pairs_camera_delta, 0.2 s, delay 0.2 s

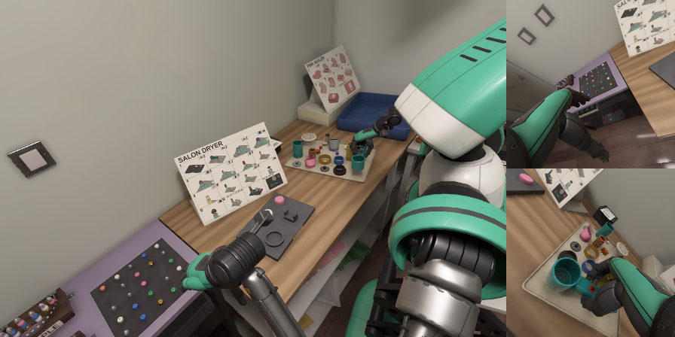R 488 -65 1187, 15 79 60, -86 -20 47, 24, tips 15 26 124, 24 66 125, 6 66 125, -9 40 60, -21 40 54. L -72 253 557, 15 79 59, 84 21 -49, 96, tips 15 12 123, 21 -106 124, 4 -106 125, -13 -107 122, -28 -104 102. Base. Camera 799, -15 -79 -59

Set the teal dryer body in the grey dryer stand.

R: position x=-66 y=-11 z=-53 rotation rx=-0.1 ry=+0.6 rz=+1.0 grip=-15 thumb thumb_x=+2 thumb_y=+22 thumb_z=-7 index index_x=-2 index_y=-12 index_z=-3 middle middle_x=+0 middle_y=-11 middle_z=-4 ring ring_x=+0 ring_y=+1 ring_z=-3 little little_x=+0 little_y=+1 little_z=-2 | L: position x=+0 y=+0 z=+0 | base forward=+0 left=+0 turn_left=+0.0
